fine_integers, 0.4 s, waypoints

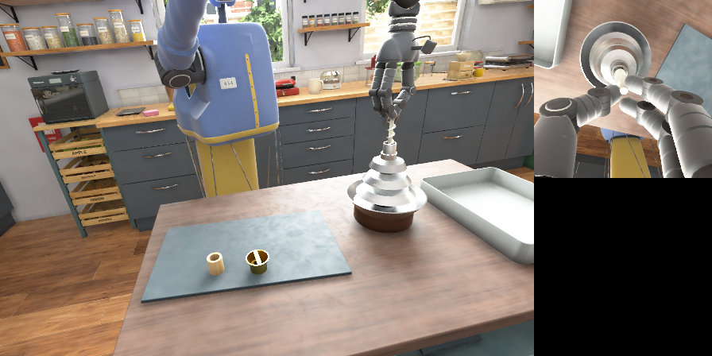R 816 129 1102, 4 -9 -100, -4 -100 8, 0, tips 0 -13 176, 15 11 179, -15 7 177. Base. Camera 1309 -487 1275, -81 41 -42, 48 87 -8
81640,12929,110195,30555,-528,621,0,0,-1293,17644,1517,1086,17867,-1517,672,17699,0,0,0

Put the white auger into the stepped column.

81595,12945,105809,30557,-554,745,0,0,-878,17524,1517,570,17689,-1517,657,17731,-2,0,3
